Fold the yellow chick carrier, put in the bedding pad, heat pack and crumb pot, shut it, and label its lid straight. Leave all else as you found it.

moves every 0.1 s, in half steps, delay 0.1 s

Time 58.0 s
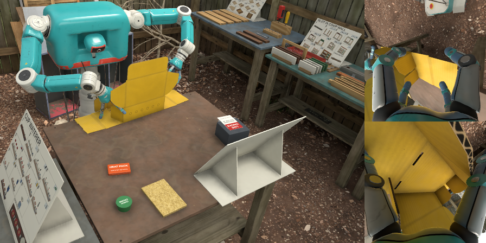C534 R440722609552576539563435543126t500395599i605500599m500604600r395500599e341692598 L499718686452576456510555583099t500556623i556500623m500445623r445500623e515650779

Ri505500490r497500494 L508576561494480524500
Ri505500490r497500494 L513592545489486519500
Ri505500490r497500494 L512598529487492515500
Rt500496494i505500490r497500493 L511592511491494507500e486600507
Ri505500490r497500493 L514578495498494502500e493576489
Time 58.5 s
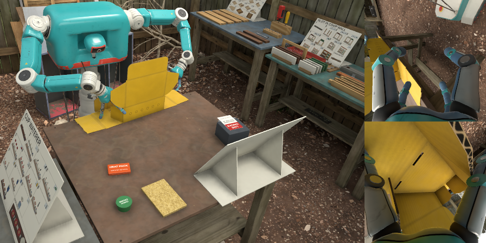C534 R439722609552576539563435543126t500395599i605500599m500604600r395500599e341692598 L500740703448563442478556580098t500556623i556500623m500445623r444500623e509662788

Ri505500490r497500493 L522544477e504550476
Ri505500490r497500493 L524510466
Ri505500490r497500494 L516478467
Ri505500490r497500494 L504458476
Ri505500490r497500493 L497446484500502500500
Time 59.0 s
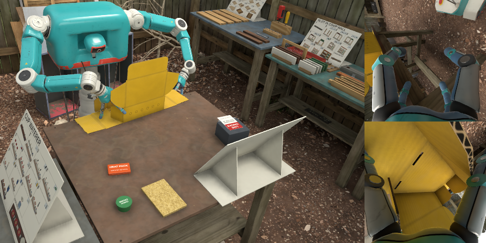C534 R440722609552576539563435543126t500395599i605500599m500604600r395500599e341692598 L505749697448561440476556579098t500556623i556500623m500445623r444500623e510673783

Ri505500490r497500493 L491438485500504500500
Ri505500491r497500494 L489432483500512500500
Ri505500491r497500494 L489430479500520500500
Ri505500491r497500494 L494432468500524500500
Ri505500491r497500494 L497436460500524500500e521494459
